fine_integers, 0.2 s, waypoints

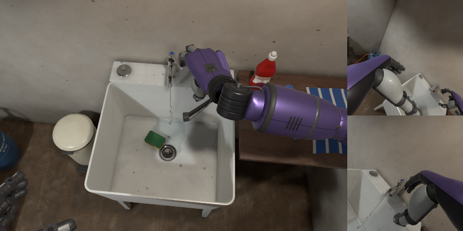R 852 -622 436, 32 -13 -94, 87 -36 34, 113, tips 27 13 218, 40 153 219, 11 151 220, -17 70 115, -38 68 104. L 718 -8 658, 15 -89 -44, -94 -26 22, 168, tips 26 18 216, 37 -182 218, 7 -183 219, -22 -184 213, -49 -181 180. Camera 443 -199 1319, 34 -27 -90, -64 -77 -1
85196,-62195,43557,23553,15822,2842,11327,2664,1250,21795,4028,15294,21932,1118,15101,21974,-1703,7003,11516,-3759,6830,10420,71750,-832,65768,18005,-11780,9114,16800,2622,1848,21620,3686,-18234,21832,695,-18292,21926,-2193,-18397,21275,-4913,-18076,18002

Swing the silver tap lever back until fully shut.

85596,-60132,43531,23597,15732,2688,11033,2672,1265,21798,4223,14744,21949,1112,15112,21972,-1710,6999,11522,-3725,6833,10429,71748,-811,65775,17994,-11786,9123,16800,2621,1846,21620,3686,-18232,21832,695,-18291,21926,-2193,-18396,21275,-4913,-18074,18003
